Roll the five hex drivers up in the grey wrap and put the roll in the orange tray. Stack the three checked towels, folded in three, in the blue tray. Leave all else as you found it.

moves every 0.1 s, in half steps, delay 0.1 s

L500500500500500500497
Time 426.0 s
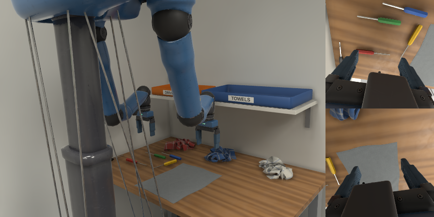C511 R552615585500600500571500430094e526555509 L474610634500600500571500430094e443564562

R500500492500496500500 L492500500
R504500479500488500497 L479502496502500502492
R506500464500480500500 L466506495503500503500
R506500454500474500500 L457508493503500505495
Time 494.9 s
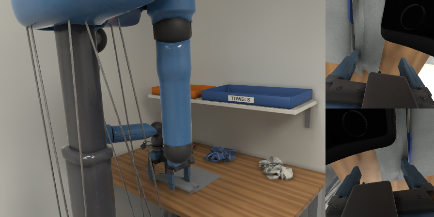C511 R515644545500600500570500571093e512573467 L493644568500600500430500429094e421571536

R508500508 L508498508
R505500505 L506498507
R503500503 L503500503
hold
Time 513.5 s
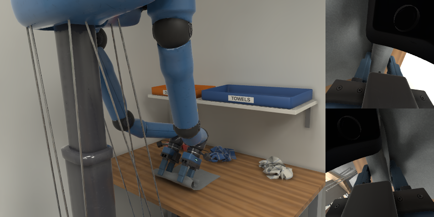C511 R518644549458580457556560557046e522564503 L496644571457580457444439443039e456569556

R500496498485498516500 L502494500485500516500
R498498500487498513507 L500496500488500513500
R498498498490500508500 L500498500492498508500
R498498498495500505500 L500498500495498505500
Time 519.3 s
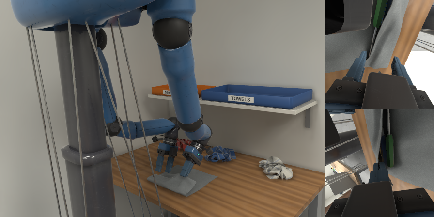C511 R519636549451571449550571550002e526560510 L496639571473592472435461434060e444572548

R500498502
hold
hold
hold
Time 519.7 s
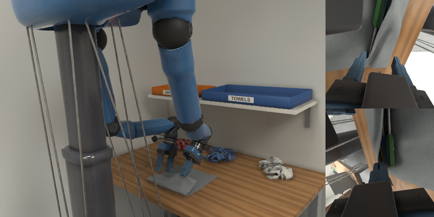C511 R519636550451571449550571550002e526560510 L496639571474593473435462434060e443572547

R497496497503500497500
R495494495507500494500
R494492491508500492500
R492488490510500490500
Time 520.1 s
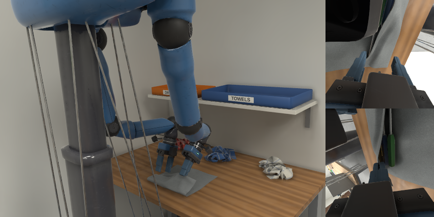C511 R518635549453574452552567553002e524562507 L496639571474593473435462434060e443572547

R489488488512500489500
R489488488512500489500
R487490487510500490500
R484490485508500490500
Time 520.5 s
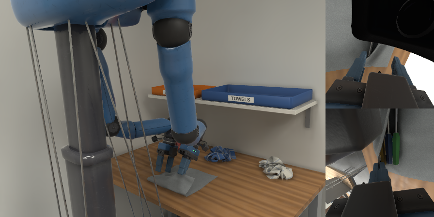C511 R516632546460582459557558558002e520567496 L496639570474593473435462434060e443572547

R484490483510500492500
R484492483510500492500
R487494487508500492500
R492496490505500495500
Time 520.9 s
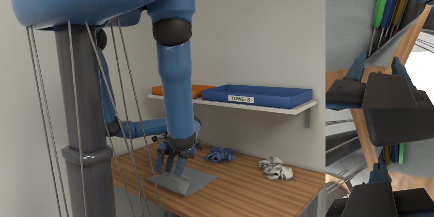C511 R512631543466587465561549562002e516570487 L496639570474593473435462434060e443572547

R495498495
hold
R500500500
hold
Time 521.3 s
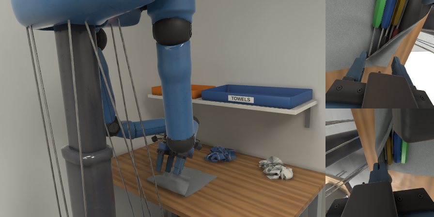C511 R511630542467588466562547563002e515571484 L496639570474593473435462434060e443572547

hold
R503500503 L495498495503500497500
R508502508498500502500 L492498492508500492500
R511506512495500505500 L489498488512500489500
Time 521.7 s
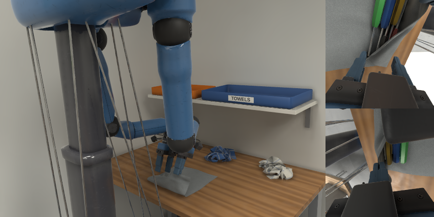C511 R512630543467588466562547563002e515571484 L495639570475594475435465433060e442572546

R513508513493500506500 L485498487512500487500
R514510515493500506500 L484498485513500487500
R513510513493500506500 L484500483513500487500
R513512512493500506500 L484502483513500487500
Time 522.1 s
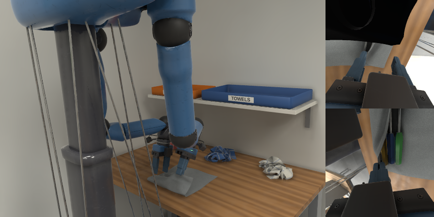C511 R515633546462584461559554560002e518569491 L492638567485598484432478430060e432572541

R511514512493500508500 L484502483512500489500
R511518512493500508500 L484502483510500490500
R510520510493500506500 L482504482510500490500
R508524510493500506500 L482506482510500492500
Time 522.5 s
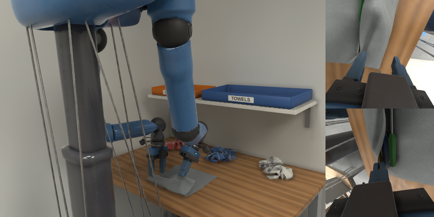C511 R518636548458580457556561557002e521566499 L489639563493600493430491429060e421571536

R508526508493500508500 L484508483508500492500
R506522507493500508500 L487508487507500492500
R505516505 L490504490505500495500
R502508502498500500500 L494502493
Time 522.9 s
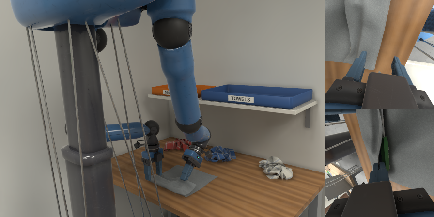C511 R519642550453575453552566553002e525560510 L485640560500600500430500429060e410569534

R500502500
hold
hold
hold
L498506498
